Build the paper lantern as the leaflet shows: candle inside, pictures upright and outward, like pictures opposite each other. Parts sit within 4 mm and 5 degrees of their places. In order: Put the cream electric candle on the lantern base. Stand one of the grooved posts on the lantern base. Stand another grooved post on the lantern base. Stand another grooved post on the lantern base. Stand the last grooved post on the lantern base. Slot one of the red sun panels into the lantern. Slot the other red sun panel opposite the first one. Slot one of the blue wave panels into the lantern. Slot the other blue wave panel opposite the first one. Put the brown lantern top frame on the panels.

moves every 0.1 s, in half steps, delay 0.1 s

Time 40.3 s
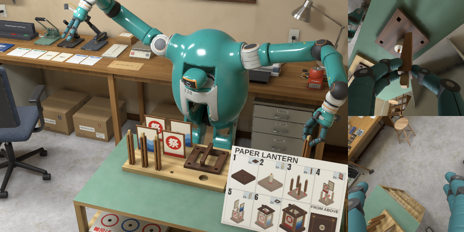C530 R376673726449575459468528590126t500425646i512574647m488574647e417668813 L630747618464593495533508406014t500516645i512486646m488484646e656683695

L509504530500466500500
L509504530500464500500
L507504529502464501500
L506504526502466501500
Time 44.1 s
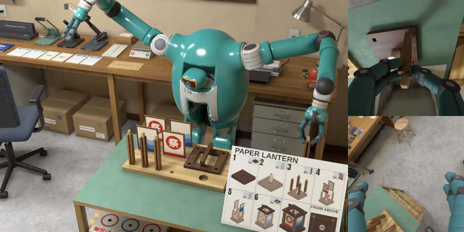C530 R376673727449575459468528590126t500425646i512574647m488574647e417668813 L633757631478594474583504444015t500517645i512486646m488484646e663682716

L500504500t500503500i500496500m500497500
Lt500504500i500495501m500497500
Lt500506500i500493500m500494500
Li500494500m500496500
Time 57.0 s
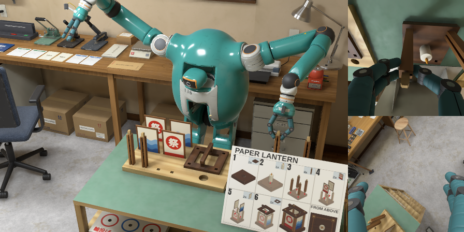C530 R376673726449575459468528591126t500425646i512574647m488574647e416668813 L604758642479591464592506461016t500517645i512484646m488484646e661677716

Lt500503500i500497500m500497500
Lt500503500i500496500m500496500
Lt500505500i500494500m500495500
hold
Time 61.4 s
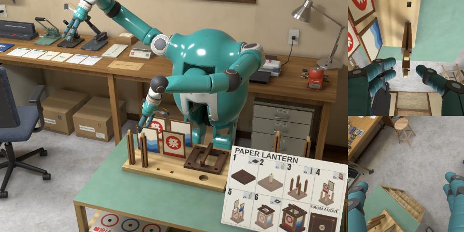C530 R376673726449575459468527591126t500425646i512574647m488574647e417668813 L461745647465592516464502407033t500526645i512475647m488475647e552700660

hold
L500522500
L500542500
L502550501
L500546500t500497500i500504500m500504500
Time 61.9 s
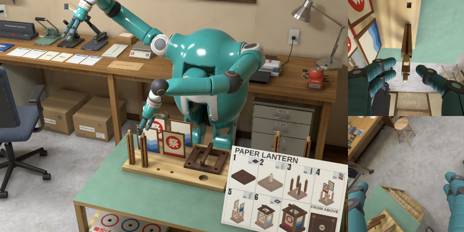C530 R376673726449575459468527591126t500425646i512574647m488574647e416668813 L461750647465592516464502407033t500526645i512475647m488475647e553703659

L500540500t500498500i500502500m500502500
L500530500t500495499i500505499m500505499
L500516500t500500501i500501500m500501500
Lt500497499i500503499m500503499
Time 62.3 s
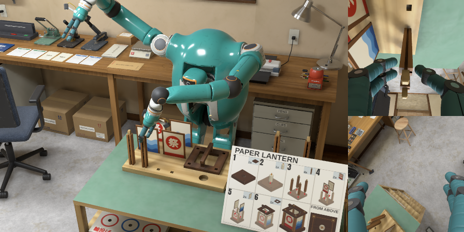C530 R376673726449575459468528590126t500425646i512574647m488574647e416668813 L461759647464592516464502407028t500523645i512478647m488478646e553708659

Lt500500501i500501500m500501500
Lt500498500i500502500m500502500
Lt500498501i500502501
Lt500495500i500504500m500504500
Li500505500
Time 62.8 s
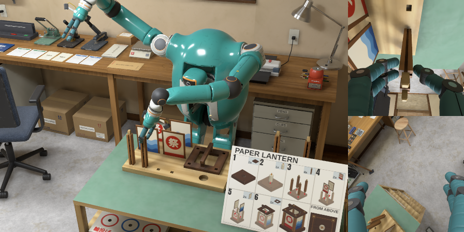C530 R376673726449575459468528590126t500425646i512574647m488574647e416668813 L461759647464592516464502407023t500520646i512481647m488481646e553708659

Lt500499500i500501500m500499501
Lt500497499i500502499m500501500
Lt500494497i500504498m500504498
Li500505498m500504498
Lt500493498i500506499m500505499
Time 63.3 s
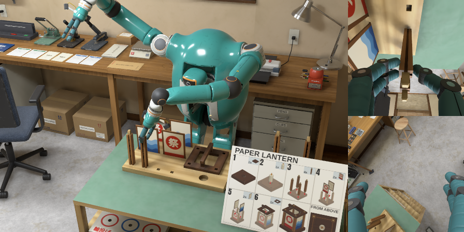C530 R376673726449575459468528591126t500425646i512574647m488574647e416668813 L461759647464592516464502407019t500518645i512482646m488482646e553708659

L500494500m500504499
L500486500
L500478500t500494498i500506498
L500474500
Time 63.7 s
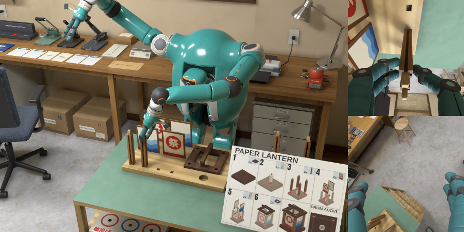C530 R376673726449575459468528591126t500425646i512574647m488574647e416668813 L461758647465592516464502407018t500518645i512483647m488483646e553707659

L500470500
L500468500
L500470500
L500472500
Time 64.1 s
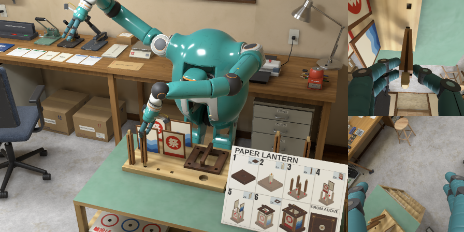C530 R376673726449575459468528590126t500425646i512574647m488574647e416668813 L461752647465592516464502407018t500518645i512483647m488483646e553704659

L500484500
hold
hold
L525496491500492500500t500491497i500508497m500506498
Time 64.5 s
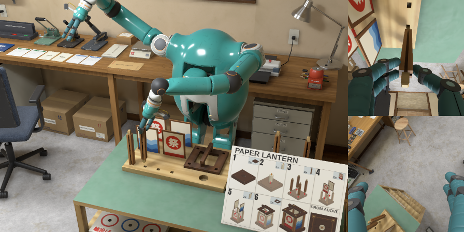C530 R376673726449575459468528591126t500425646i512574647m488574647e416668813 L461748647464592516464502407018t500518645i512483647m488483646e553702659

L551494482500484500500t500483493i500514495m500512496
L570494477500478500500t500474486i500521490m500519492
L580494475502472501500t500473486i500522490m500520492
L589494471503470499500i500523489m500521491
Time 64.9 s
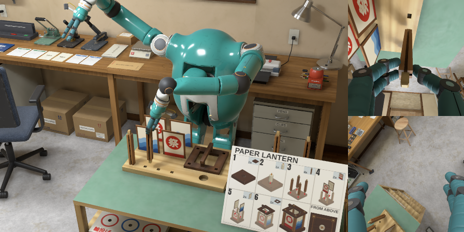C530 R376673726449575459468528590126t500425646i512574647m488574647e416668813 L470747644463592512474502404016t500516645i512483646m488483646e564701655

L594496470501468498500i500523490
L599496470501466498500
L598496472501466498500
L596496471500468500500
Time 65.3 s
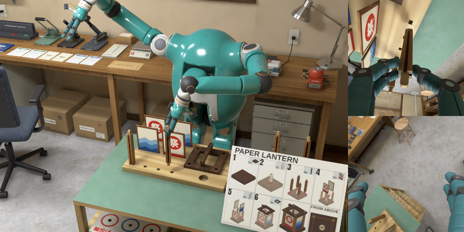C530 R376673726449575459467528590126t500425646i512574647m488574647e416668813 L491746637461592503498502400016t500516645i512483646m488483646e586700652

L598496472502468501500
L597496473503468499500
L597498473501468498500
L598498472501466498500
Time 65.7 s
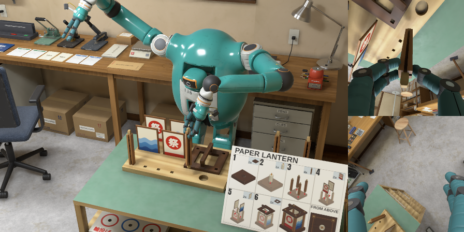C530 R376673726449575459467528590126t500425646i512574647m488574647e416668813 L512745631461592494523503403016t500516645i512483646m488483646e606698654

L599498474500466500500e578480532
L598498476500466500500
L597498478501468498500
L599498477501468498500
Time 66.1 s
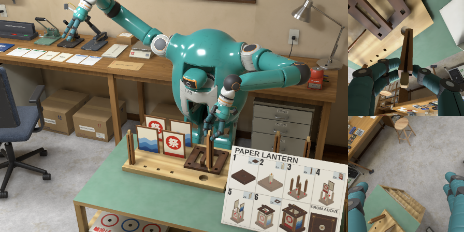C530 R376673726449575459467528590126t500425646i512574647m488574647e416668813 L534745625464592484547503412016t500516645i512483646m488483646e624694661

L599500477500466500500
L598502479500466500500
L598500479501468498500
L598500479501468498500
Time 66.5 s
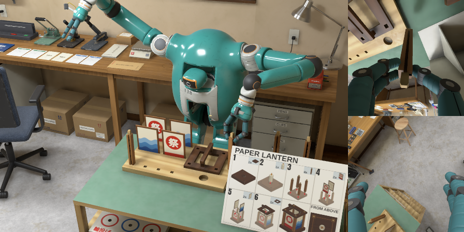C530 R376673726449575459467528590126t500425646i512574647m488574647e416668813 L556745620470592476568503427016t500516645i512483646m488483646e638691671

L599502481501466498500
L596504482500466500500
L589504483500468500500
L579506484500472500500
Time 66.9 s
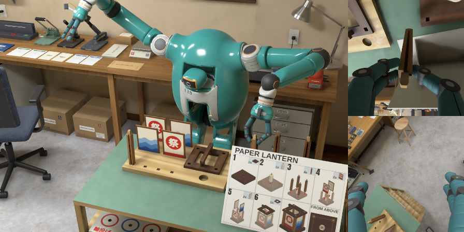C530 R376673726449575459468528590126t500425646i512574647m488574647e416668813 L577745616477592469584503446016t500516645i512483646m488483646e648687682

L564508487500478500500
L543516492500486500500
L520524497500494500500
L505518498
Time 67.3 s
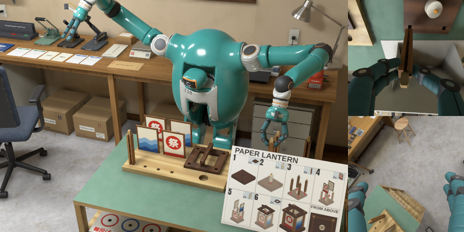C530 R376673726449575459468528590126t500425646i512574647m488574647e416668813 L592747613482592466592503461016t500516645i512483646m488483646e652685688

L500506500
hold
hold
L495506502
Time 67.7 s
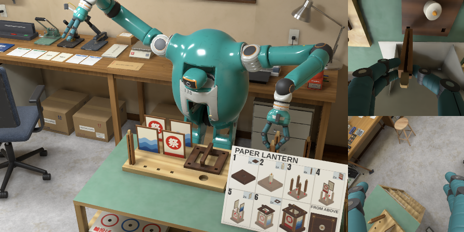C530 R376673726449575459468528590126t500425646i512574647m488574647e416668813 L592749613482592466592503461016t500516645i512483646m488483646e652686688

L493510501
L495512502
L499510502
L500510500
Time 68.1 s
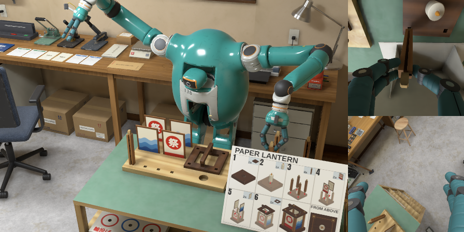C530 R376673726449575459468527591126t500425646i512574647m488574647e416668813 L591751613482592466592503461016t500516645i512483646m488483646e652686687

L500510500
L500512500
L500512500i500524489m500520492
L500508500
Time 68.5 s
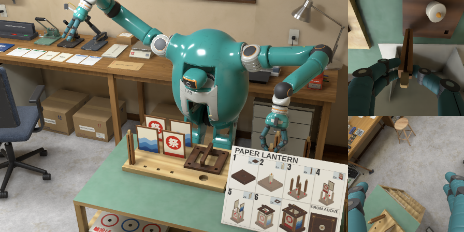C530 R376673726449575459468528591126t500425646i512574647m488574647e416668813 L591754613482592466592503461016t500516645i512483646m488483646e652687687

hold
hold
hold
L500508500
L500514500
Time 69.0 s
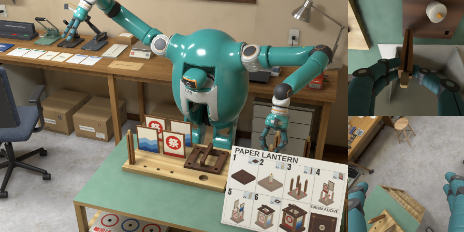C530 R376673726449575459468528590126t500425646i512574647m488574647e416668813 L591755613482592466592503461016t500516645i512483646m488483646e652687687

L500516500
L500512500t500481491i500518492m500516494
L500508500t500493498i500506498m500505499
Lt500501500i500499500m500499500
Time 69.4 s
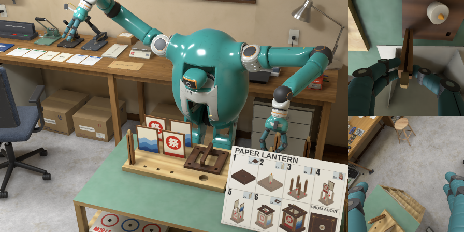C530 R376673726449575459468528590126t500425646i512574647m488574647e416668813 L591758613482592466592503461016t500516645i512483646m488483646e652688686

Lt500502500i500498500m500498500
Lt500503500i500497500m500497500
Lt500503500i500496500m500496500
Lt500506500i500495500m500495500
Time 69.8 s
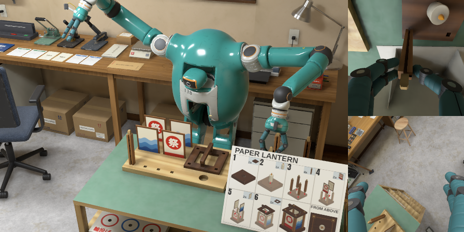C530 R376673726449575459468527591126t500425646i512574647m488574647e416668813 L591758613482592466592503461022t500519645i512480647m488480646e652688686

hold
Li500498500m500498500
hold
L500496500
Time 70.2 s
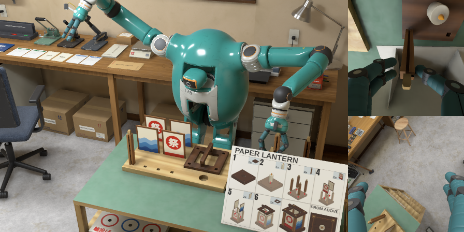C530 R376673726449575459468528590126t500425646i512574647m488574647e416668813 L591758613482592466592503461031t500525645i512476647m488476646e652688686

L500478500
L500456500t500501500i500499500m500499500
L498438499
L491430500
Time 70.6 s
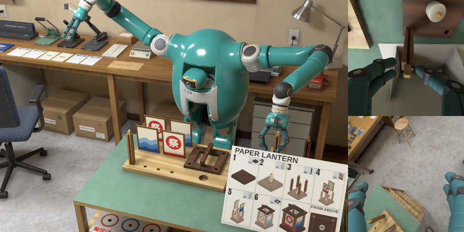C530 R376673726449575459468528590126t500425646i512574647m488574647e416668813 L591752613482592466592503461032t500525645i512476647m488476646e652687687

L462440502501500498500m500499500
L429458504502498496500e468502455
L409470505503498495500
L400476507501500494500
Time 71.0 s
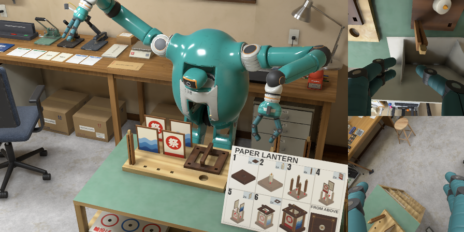C530 R377673726448575459468527591126t500425646i512574647m488574647e416668813 L581740614484593466593502462034t500526645i512475647m488475647e649686683

L399484509501500494500
L398486510
L397488512501498498500
L397490512
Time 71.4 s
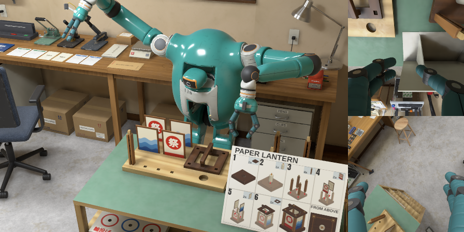C530 R376673726448575459468527591126t500425646i512574647m488574647e416668813 L559736616487594467593499462034t500526645i512475647m488475647e635689669

L397494514502500501500e421500457
L398496515503500504500
L400496516501502507500
L399498518502502508500
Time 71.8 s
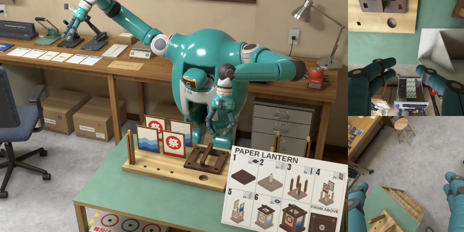C530 R376673726448575459468527591126t500425646i512574647m488574647e416668813 L536735619486594469593501463034t500526645i512475647m488475647e617689659

L399500518502502508500
L400500520502500508500
L401502523502500508500
L401502523503502506500
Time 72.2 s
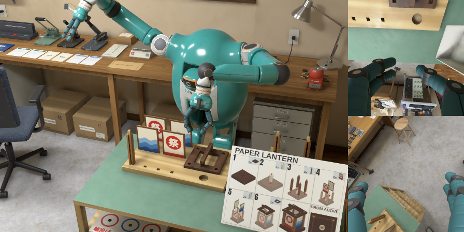C530 R376673726448575459468527591126t500425646i512574647m488574647e416668813 L514735623481594471592507462034t500526645i512475647m488475647e600691654

L402504524503502506500e417500498
L400506527503500506500e417498502
L401506530
L403508531501500498500
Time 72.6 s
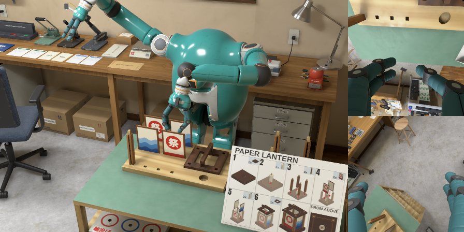C530 R376673726448575459468527591126t500425646i512574647m488574647e416668813 L492736629477594474592512462034t500526645i512475647m488475647e581691653

L403506536500500496500
L405508539501500494500
L408510543501500494500
L409510546499498493500
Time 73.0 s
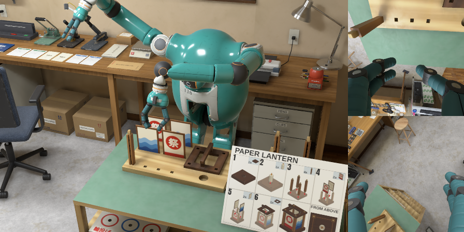C530 R376673726448575459468527591126t500425646i512574647m488574647e416668813 L471738637481595475592509462034t500526645i512475647m488475647e558691658

L409512553500498491500
L415512556499498493500
L427514554500500496500
L443514546499500497500
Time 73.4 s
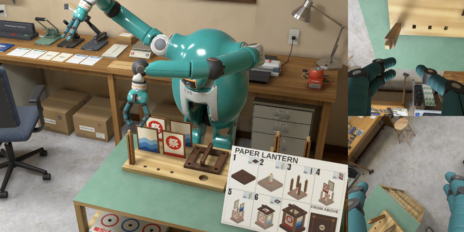C530 R376673726448575459468527591126t500425646i512574647m488574647e416668813 L452740648487596475593503464034t500526645i512475647m488475647e535692672

L468520530
L486526513
L496520503
hold
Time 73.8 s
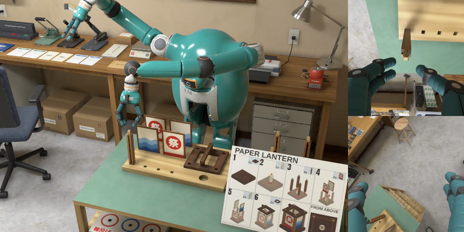C530 R376673726449575459468527591126t500425646i512574647m488574647e416668813 L445745654488596475593502464034t500526645i512475647m488475647e526694680

hold
L502520501
L501540503500498500500
L500550500
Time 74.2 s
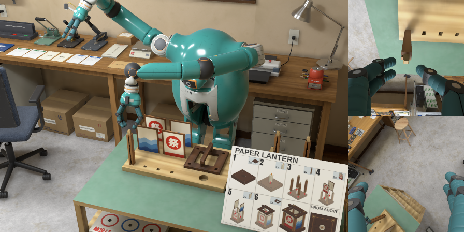C530 R376673727449575459468528590126t500425646i512574647m488574647e416668813 L446748654488596475593502464034t500526645i512475647m488475647e526695680

L500548500t500497500i500504500m500504500
L500540500t500498500i500502500m500502500
L499530502t500495499i500505499m500504499
L500514500t500500501i500501500m500501500
